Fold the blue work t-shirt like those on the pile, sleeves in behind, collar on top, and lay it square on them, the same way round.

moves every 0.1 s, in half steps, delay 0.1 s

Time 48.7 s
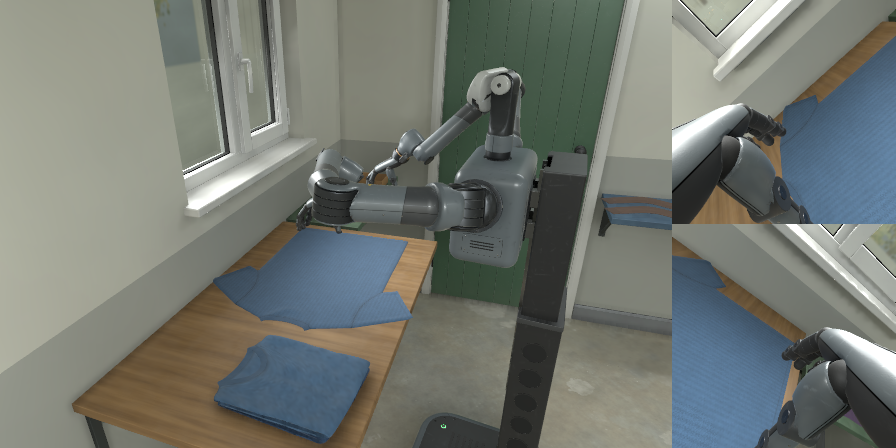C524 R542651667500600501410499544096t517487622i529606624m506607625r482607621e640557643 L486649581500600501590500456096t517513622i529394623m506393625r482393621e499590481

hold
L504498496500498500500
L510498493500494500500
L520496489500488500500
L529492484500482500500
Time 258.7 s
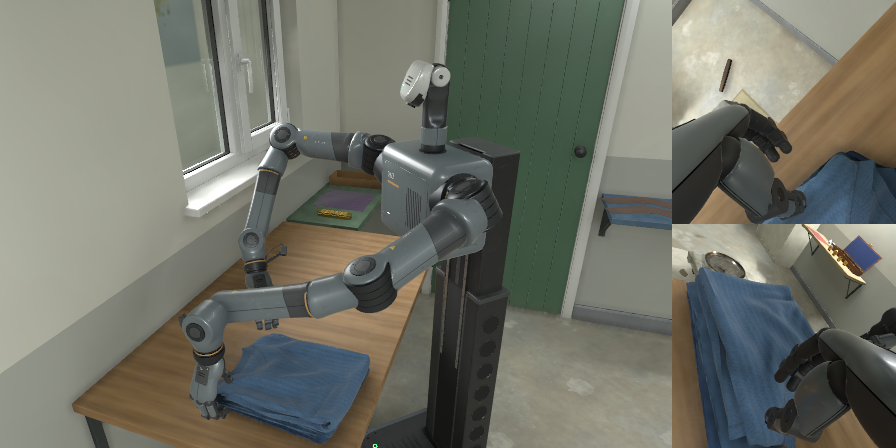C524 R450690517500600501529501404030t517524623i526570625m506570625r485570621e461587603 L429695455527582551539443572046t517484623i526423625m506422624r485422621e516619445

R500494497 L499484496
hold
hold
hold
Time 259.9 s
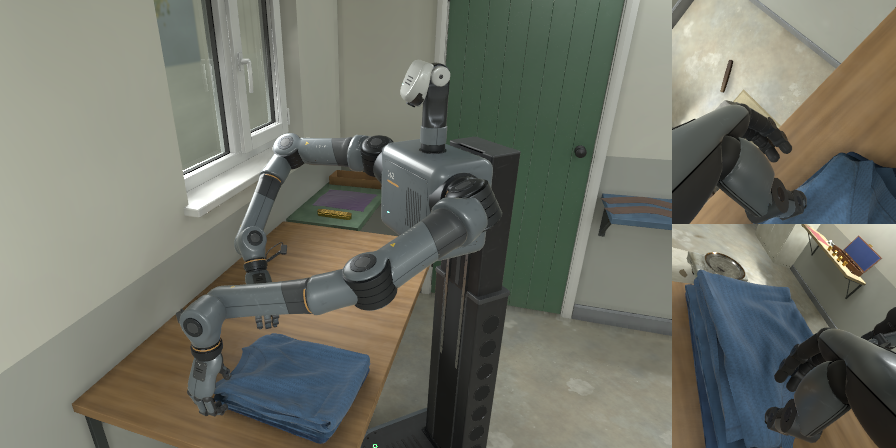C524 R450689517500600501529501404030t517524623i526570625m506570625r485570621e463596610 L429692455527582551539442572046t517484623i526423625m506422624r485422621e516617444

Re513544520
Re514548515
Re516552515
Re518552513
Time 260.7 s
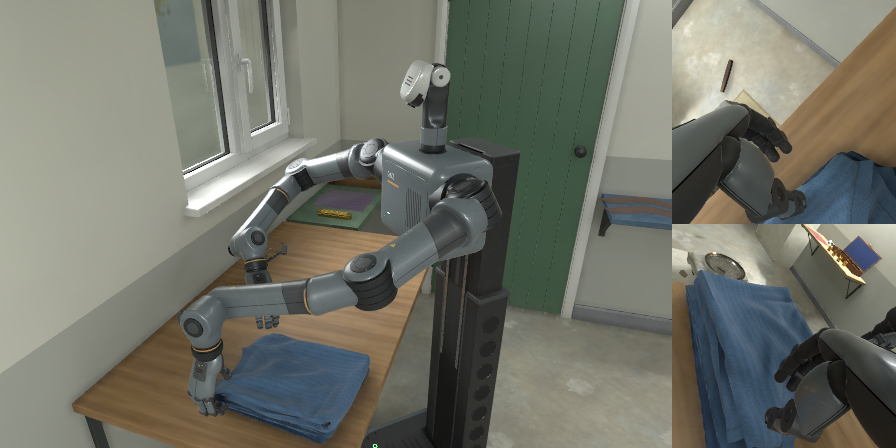C524 R450689517500600501529501404030t517524623i526570625m506570625r485570621e470618617 L429692455527582551539442572046t517484623i526423625m506422624r485422621e516617444

Re531562498
Re533562494
Re534562490
R499500499499500501500e537564484
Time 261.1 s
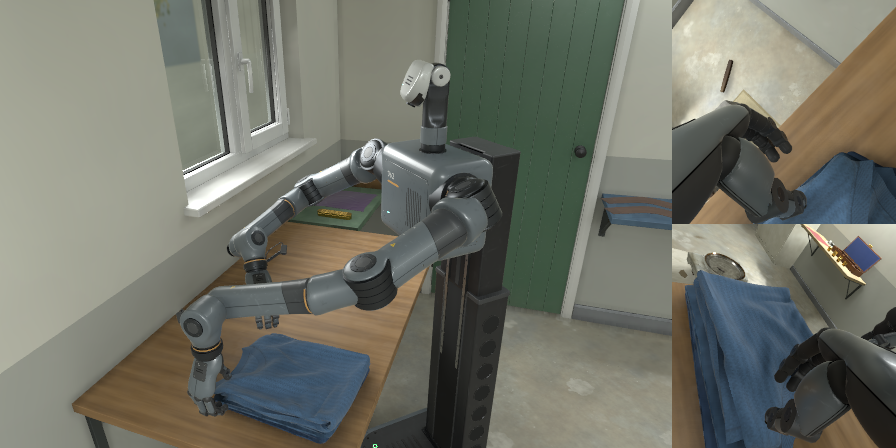C524 R450689517501600501529500404030t517524623i526570625m506570625r485570621e477632616 L429692455527582551539442572046t517484623i526423625m506422624r485422621e516617444

Re540564479
R500498500t500498500i500502500m500502500r500502500e541560473 Lt500502500i500498500m500498500r500498500
R501494501t500493500i501507500m500507500r499507500e528538480 L503492497500502500500t500507500i501493500m500493500r499493500
R504490502501502501500t500487500i501513500m500513500r499512500e512514495 L507482496499506501500t500513500i501487500m500487500r499487500
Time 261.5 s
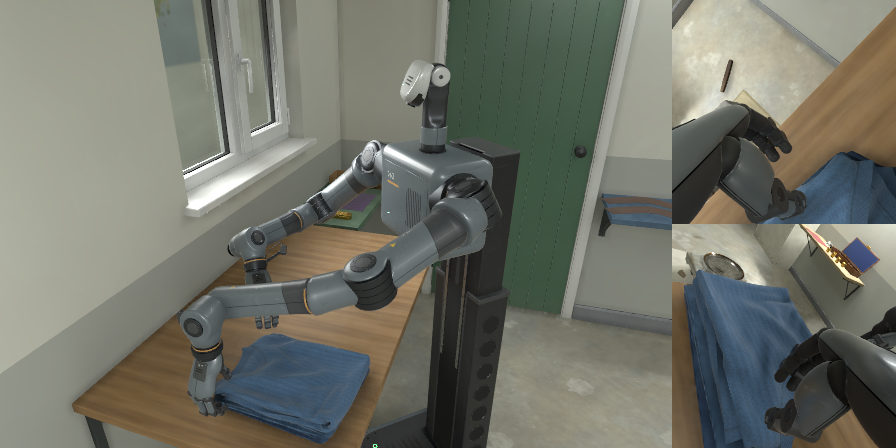C524 R450688517500600500529500404031t517523623i526571625m506571625r485571621e485646612 L429692455527582551539442572047t517485623i526422625m506421624r485421621e516617444

R506484503501504501500t500483500i502516500m500516500r499513500 L513470491497510503500t500517500i502484500m500484500r499484500
R510476507500504500500t500482500i502518500m500518500r499516500 L518458487497514503500t500517500i502482500m500482500r499486500
R514468509500506500500t500481500i501515500m500518500r498519500 L525444483494518503500t500517499i502484499m500483500r499484500
R515464510500508500500t500485500i502516499m500518500r498519500 L530436483494522503500t500511498m500488500
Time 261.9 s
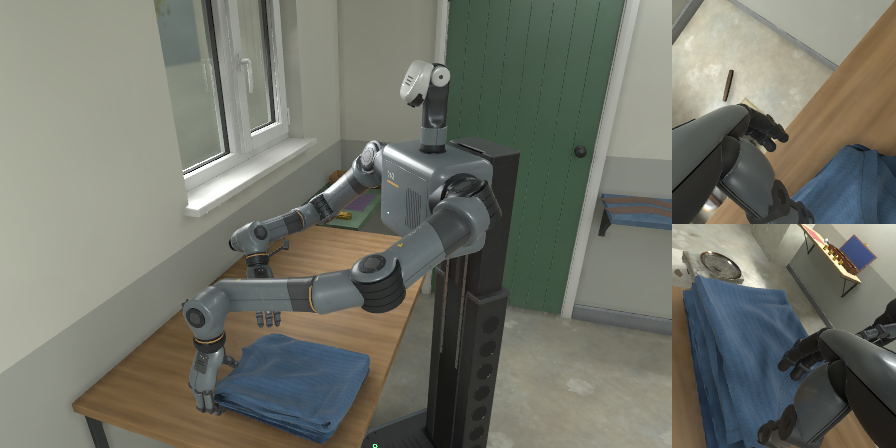C524 R451684518500600500526500403070t517504624i528590625m506590625r484588621e487647613 L432685452530584546546445570087t517504624i528401625m506402625r483404621e519614438

R517464512500508500500t500486498i501513498m500514499r499515499 L535438482496524504500i500496499r499492500
R518464513500508500500 L535446482496524504500
R518466513500508500500m500504500 L536454483496524504500i500498499
R521470514501508499500m500501500 L537456484497524506500e540474463
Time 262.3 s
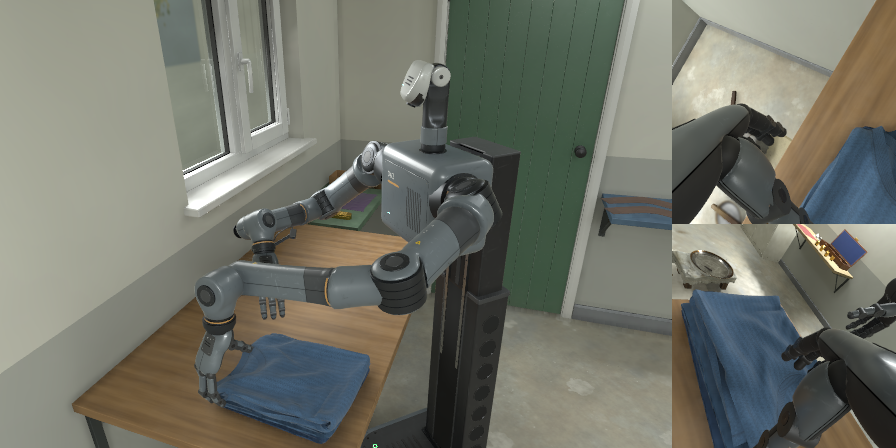C524 R455676521500600500520500402096t517488622i529605623m506606624r482606621e488645617 L440672448534587536560450563096t517512622i529395624m506393625r482393621e527608428

R519472515499510499500i500501500 L539458486500524506500e544474465
R521474516499510499500 L540460485500524506500e544472468
R523476516499510499500 L542462486497526506500e546476471
R523476516497510500500 L541460489498526507500
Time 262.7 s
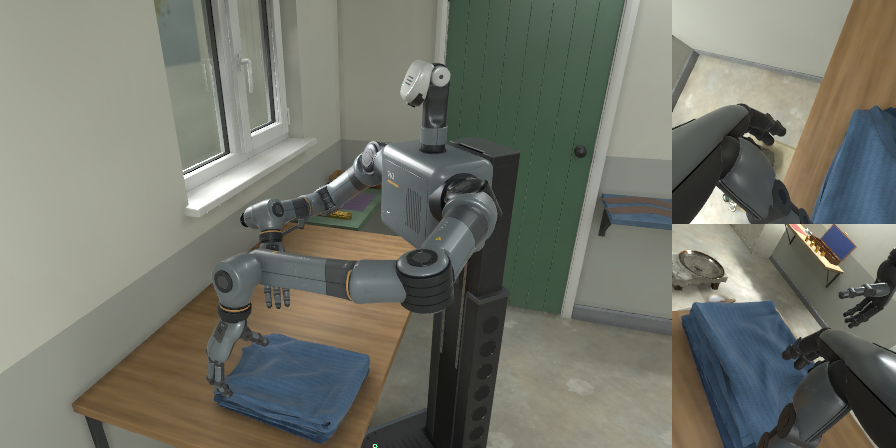C524 R460670524500600500512500401096t517487622i529607623m506607624r482606621e490644622 L449663444536589528573455551096t517512622i529394623m506393625r482393621e537602420

R523476519497510500500 L543462490500524506500
R526478519497510500500 L546464490498524504500
R526478519497510500500 L546464490498524504500
R526478519499510499500 L546466493500524506500
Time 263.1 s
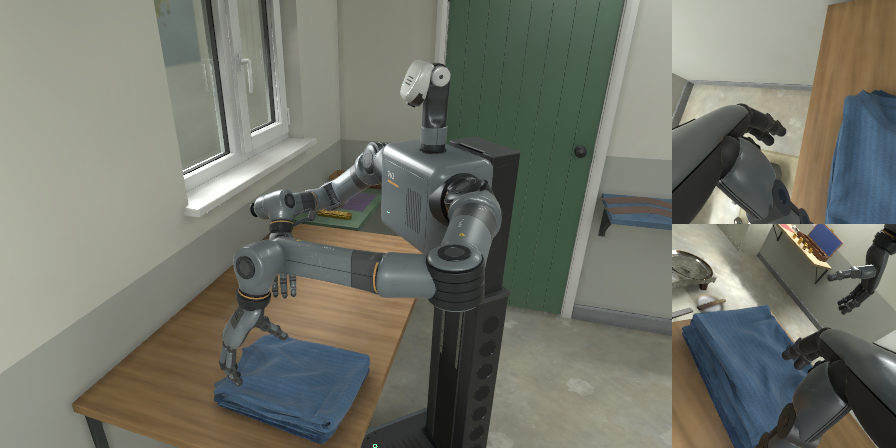C524 R465665528500600497505497400096t517487622i529606623m506607624r482606621e495642629 L459655442536591519584459537096t517512622i529394623m506393625r482393621e548598414

R527478521499510499500 L546468493498524507500
R527480521499510501500 L548472493497524506500
R529482522497512500500 L551474496498524504500
R530482524497512500500 L551474496500526506500
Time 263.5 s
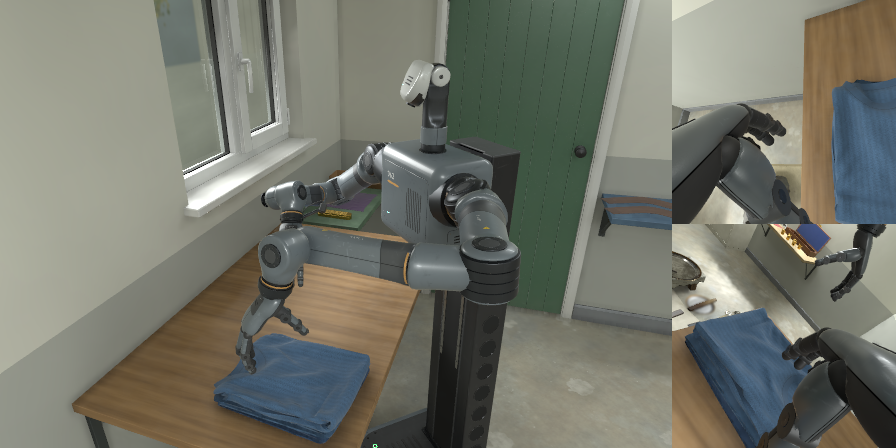C524 R471661532499600495496495400096t517487622i529606623m506607624r482606621e500640635 L469648440534593511591464521096t517512622i529394623m506393625r482393621e560593411

R533482524497510500500 L552476498498526507500
R533484524497510500500 L555480498498524507500
R533486524499510499500 L555484498498524504500
R534488525500510500500 L554488499498524504500
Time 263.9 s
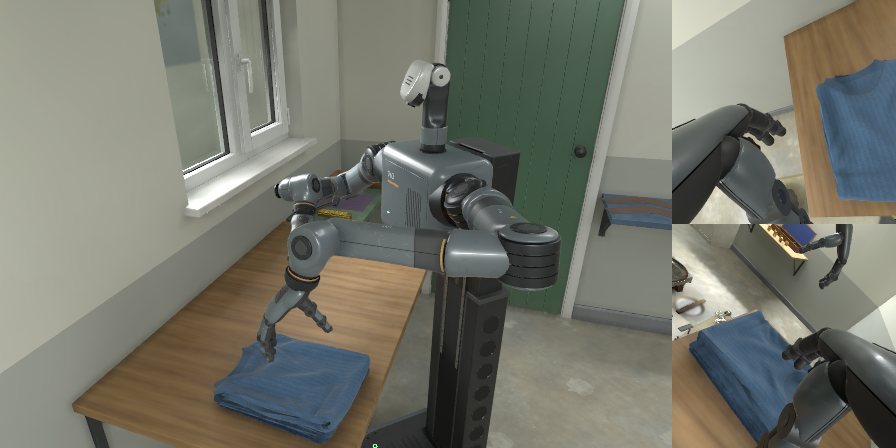C524 R478657538499600493488493401096t517487622i529606623m506607624r482606621e509637641 L481644439530595503595470503096t517512622i529394623m506393625r482393621e574586410

R530490524499508501500 L550492501498522504500
R526492519497508500500 L542494502498518504500
R518496516499506499500e520452533 L531496501500512503500
R512498510e487394550 L521500499501508501500
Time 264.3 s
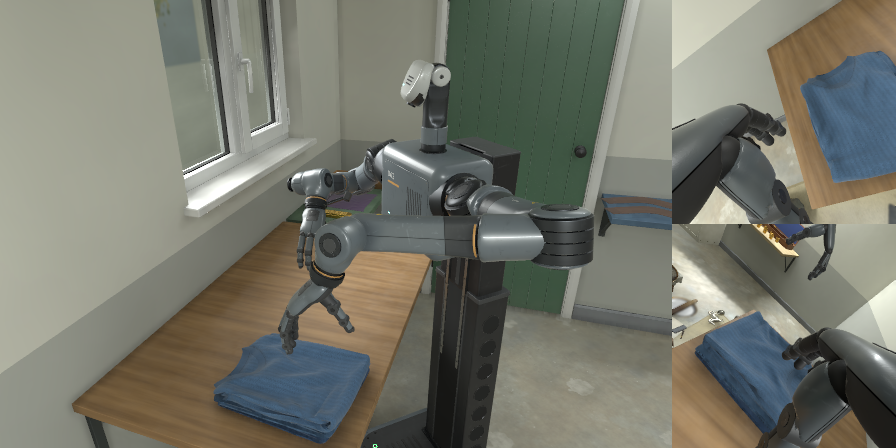C524 R485655542499600491481491402096t517487622i529606623m506607624r482606621e519635646 L491642439527596497596473489096t517512622i529394623m506393625r482393621e587580413

R507500505e480406535 L510500499
Re492462512 L503500500500502500500
hold
hold
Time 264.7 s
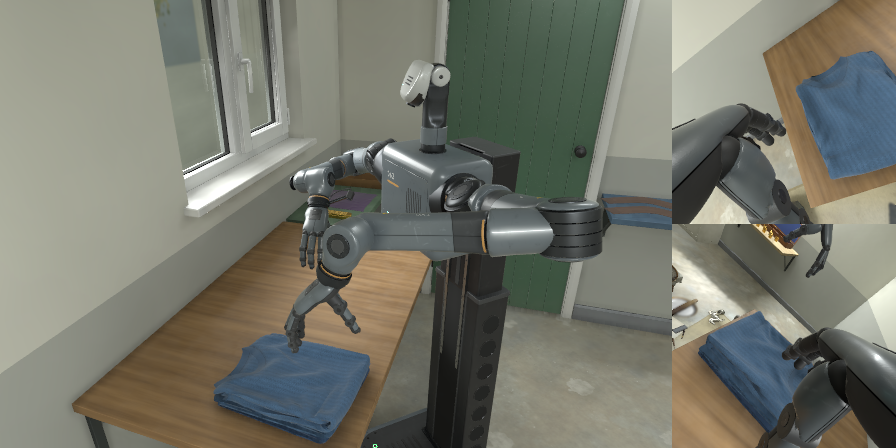C524 R486655543499600492481492402096t517487622i529606623m506607624r482607621e517619653 L493642439526597497595474486096t517512622i529394623m506393625r482393621e590577414

R500500500500502500500
R500500500
hold
hold
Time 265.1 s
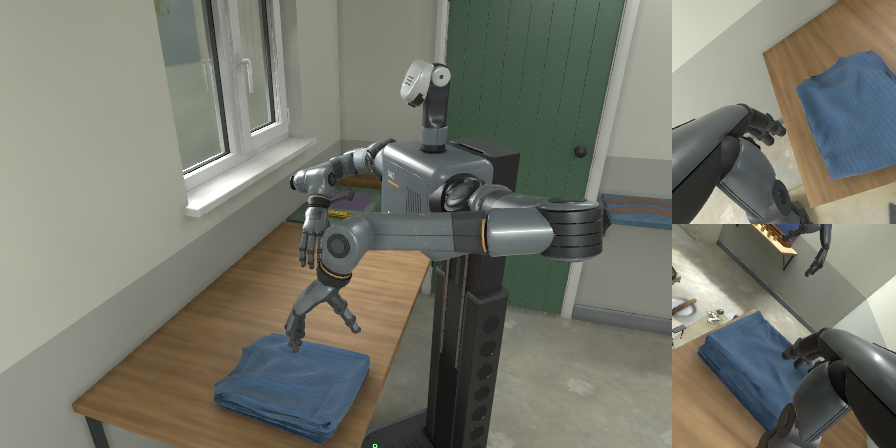C524 R486655543499600492480492402096t517487622i529606623m506607624r482607621e517619653 L493642439526597497596474486096t517512622i529394623m506393625r482393621e590577414

hold
L500500500
hold
hold
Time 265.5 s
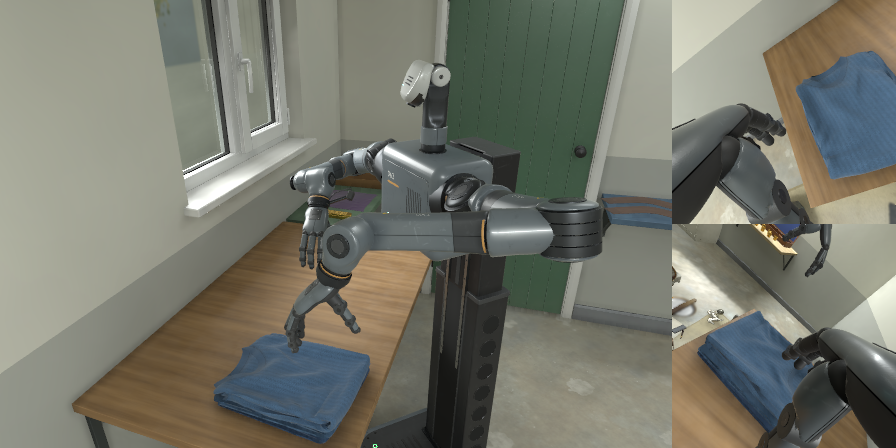C524 R486655543499600492480492402096t517487622i529606623m506607624r482607621e517619653 L493642439526597497596474486096t517512622i529394623m506393625r482393621e590577414

hold
hold
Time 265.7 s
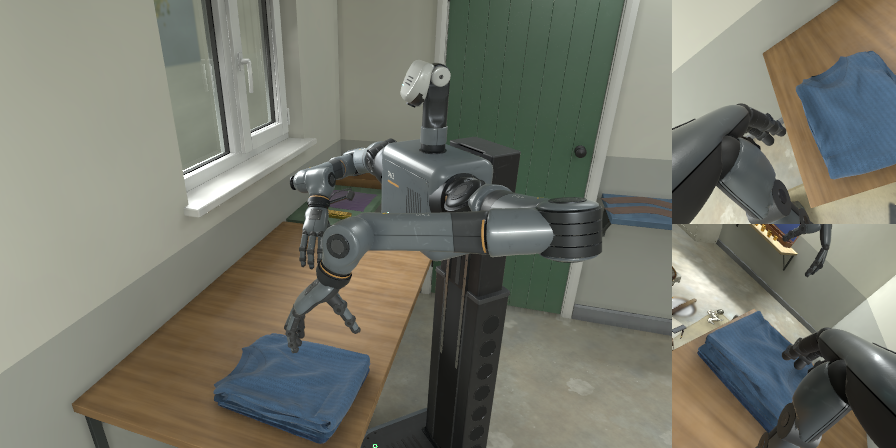C524 R486655543499600492480492402096t517487622i529606623m506607624r482607621e517619653 L493642439526597497596474486096t517512622i529394623m506393625r482393621e590577414

hold
hold
hold
hold
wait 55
done
